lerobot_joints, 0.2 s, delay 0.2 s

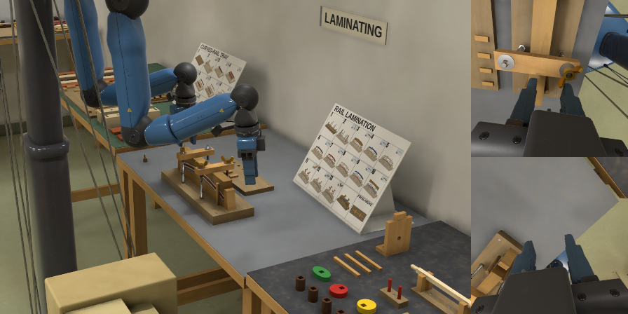R joints 40 -4 121 0 -112 -3, 336 -431 197, 8 -6 -99, -60 -80 1, 44. L joints -41 -1 113 0 -112 -51, 332 -6 164, 0 -1 -100, -100 4 0, 36. Torso joints 844. Base. Camera -539 -1961 935, 44 82 -36, 88 -47 1
{"right_j1.pos": 40.1, "right_j2.pos": -3.6, "right_j3.pos": 121.4, "right_j4.pos": 0.0, "right_j5.pos": -112.1, "right_j6.pos": -3.4, "right_grip.pos": 47, "left_j1.pos": -41.0, "left_j2.pos": -1.5, "left_j3.pos": 113.2, "left_j4.pos": 0.5, "left_j5.pos": -111.7, "left_j6.pos": -51.4, "left_grip.pos": 39, "t1.pos": 843.7, "forward.pos": 0.0, "left.pos": 0.0, "turn_left.pos": 0.0}

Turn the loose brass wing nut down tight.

{"right_j1.pos": 40.3, "right_j2.pos": -3.6, "right_j3.pos": 121.4, "right_j4.pos": 0.1, "right_j5.pos": -112.0, "right_j6.pos": -3.5, "right_grip.pos": 47, "left_j1.pos": -44.9, "left_j2.pos": 3.9, "left_j3.pos": 107.1, "left_j4.pos": 0.1, "left_j5.pos": -111.0, "left_j6.pos": -43.9, "left_grip.pos": 38, "t1.pos": 843.7, "forward.pos": 0.0, "left.pos": 0.0, "turn_left.pos": 0.0}
